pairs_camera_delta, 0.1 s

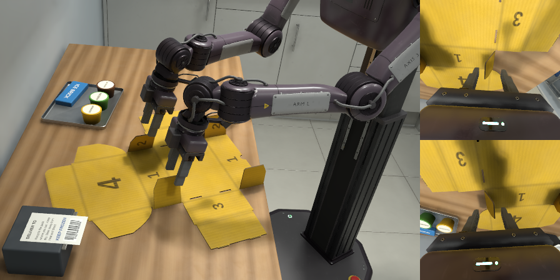R -161 -38 1216, -35 81 48, 39 59 -71, 50. L -81 76 1073, -31 83 46, 40 55 -74, 50. Base. Camera 784, 10 -81 -58

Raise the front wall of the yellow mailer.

R: position x=+37 y=-24 z=+8 rotation rx=+0.4 ry=+0.4 rz=-0.5 grip=-40 | L: position x=+40 y=-11 z=+2 rotation rx=+2.5 ry=+2.5 rz=-3.9 grip=+40 | base forward=+0 left=+0 turn_left=+0.0
